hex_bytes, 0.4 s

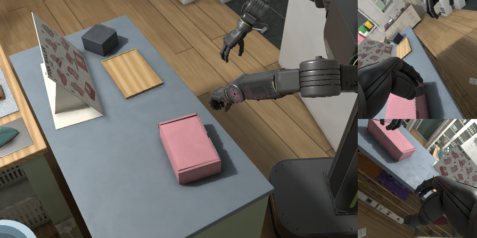R 160 1082 1282, 0 100 0, -90 0 -45, 51, tips 13 8 105, 20 71 106, 5 71 106, -8 34 55, -18 33 50. L 105 1081 1011, 1 100 0, 59 0 -81, 9, tips 13 -28 105, 18 -50 105, 3 -49 106, -10 -50 102, -23 -52 92. Base. Camera 2089, -4 75 66, 100 5 0

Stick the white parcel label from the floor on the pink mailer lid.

7FE8018058008008005F48008008008008008008008008008008008008008008008027FE802800800800E408008008008008008008008008008008008008008008004016C759C
